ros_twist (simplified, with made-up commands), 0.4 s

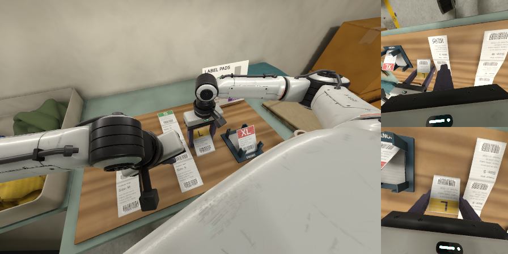R 394 -268 21, 0 0 -100, 23 97 0, 78. L 340 -108 111, 24 -33 -91, 23 93 -28, 0. Camera 135 -43 502, 55 -36 -76, -55 -83 0

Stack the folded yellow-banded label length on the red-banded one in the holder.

right_twist: {linear: {x: -0.009, y: -0.009, z: 0.052}, angular: {x: 0.00, y: 0.00, z: 0.00}}
right_gripper: {position: 0.075}
left_twist: {linear: {x: 0.000, y: 0.000, z: 0.000}, angular: {x: 0.00, y: 0.00, z: 0.00}}
left_gripper: {position: 0.000}
